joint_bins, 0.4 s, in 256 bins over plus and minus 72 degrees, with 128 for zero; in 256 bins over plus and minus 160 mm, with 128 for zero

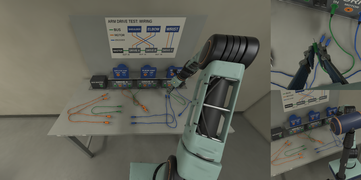R joints 19 37 1 91 20 44 -67, 608 -121 106, 24 18 -95, 57 -82 -2, 12. Torso joints 321. Base. Camera 3 139 663, 74 3 -67, 4 -100 0

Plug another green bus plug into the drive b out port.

95 136 110 117 124 124 190 0 128 128 128 128
